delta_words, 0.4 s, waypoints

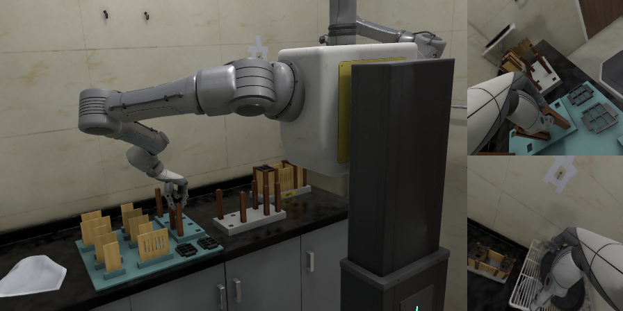R 370 114 1667, 0 100 0, -39 0 92, 104, tips 9 -10 133, 25 112 135, 7 113 135, -11 113 131. L -225 503 1269, 0 100 0, -86 0 -51, 4, tips 16 -35 134, 17 -64 136, 7 -47 76, -11 -43 67. Base. Camera 647, -1 25 97, 100 5 0

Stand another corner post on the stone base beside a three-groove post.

R right 0 L right 24 up 36 away 8 tipaway 0 close 4t501485496i503515495m500500496r500499495 B500500500
